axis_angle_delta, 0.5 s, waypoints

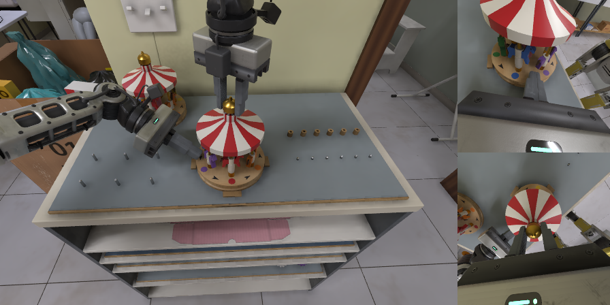R 459 -15 183, 0 0 -100, -58 -81 0, 29. L 460 64 52, -28 -83 -49, -95 32 0, 0. Base. Head -2 48. Camera 118 -2 431, 67 -2 -74, -3 -100 0

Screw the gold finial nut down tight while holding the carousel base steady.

right position: 0.0 0.1 -0.1; rotation: 0.01 0.00 -1.00 59.0; gripper: 1.9
left position: -0.1 0.1 -0.5; rotation: 0.99 0.11 -0.02 0.7
base: 0.0 0.0 0.0
head: -0.1 0.0
